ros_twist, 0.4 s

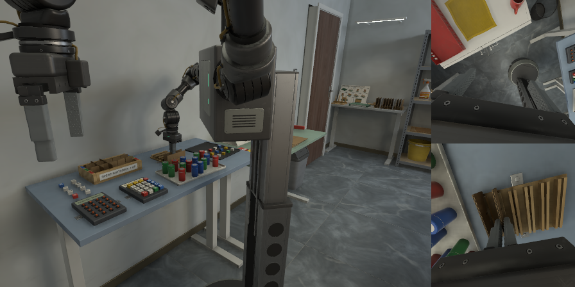R 245 -542 49, 0 0 -100, 63 -78 0, 6. L 415 480 434, 0 0 -100, 0 -100 0, 110. Base. Camera 258 890 545, -17 -94 -30, -98 18 1

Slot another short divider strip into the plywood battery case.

right_twist: {linear: {x: 0.001, y: 0.000, z: 0.015}, angular: {x: 0.00, y: 0.00, z: 0.00}}
right_gripper: {position: 0.003}
left_twist: {linear: {x: 0.000, y: 0.000, z: 0.000}, angular: {x: 0.00, y: 0.00, z: 0.00}}
left_gripper: {position: 0.110}
cmd_vel: {linear: {x: 0.000, y: 0.000}, angular: {z: 0.000}}
